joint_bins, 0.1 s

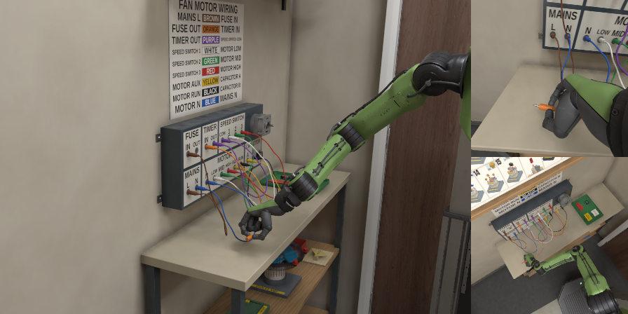R joints -21 49 92 -58 126, 373 -551 46, 46 -3 -89, -6 -100 0, 1, tips 18 35 106, 19 57 107, 6 44 64, -11 42 57. Torso joints 847. Base. Camera 1461 206 647, -77 -58 -25, -61 80 2

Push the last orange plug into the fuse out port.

131 125 132 115 135 0 128 128 128 128 128 128 128 128 128 128 128 128 128 128 128 128
